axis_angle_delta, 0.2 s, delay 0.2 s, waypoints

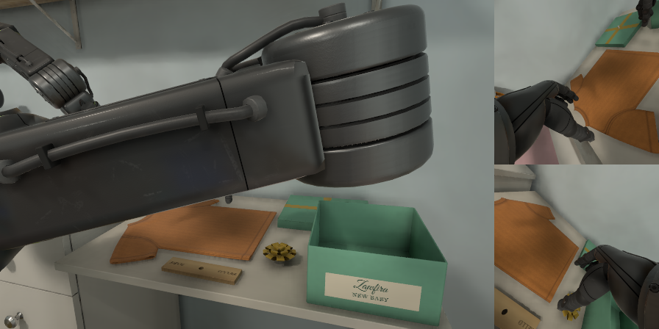R 489 -152 143, 0 0 -100, 93 36 0, 69, tips 13 -1 105, 17 79 107, 3 82 105, -10 80 102, -24 82 89. L 392 97 175, 0 0 -100, -99 -11 0, 64, tips 13 -4 106, 18 -78 106, 3 -83 106, -10 -80 102, -24 -82 89. Base. Camera 58 -526 326, 76 61 -22, 62 -78 -2

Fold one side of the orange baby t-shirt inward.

right position: 0.0 0.0 -5.0; rotation: 0.83 0.15 -0.54 0.9; gripper: 5.2; thumb: 0.0 0.9 0.0; index: 0.0 -0.9 -0.2; middle: 0.0 -1.1 0.0; ring: 0.0 -1.1 0.0; little: 0.1 -1.1 0.4
left position: -3.0 -4.7 -5.3; rotation: -0.04 0.00 1.00 8.4; gripper: 5.5; thumb: 0.0 0.0 -0.2; index: 0.0 0.7 -0.1; middle: 0.0 1.1 0.0; ring: 0.0 1.0 0.0; little: 0.1 1.0 0.3
base: 0.0 0.0 0.0
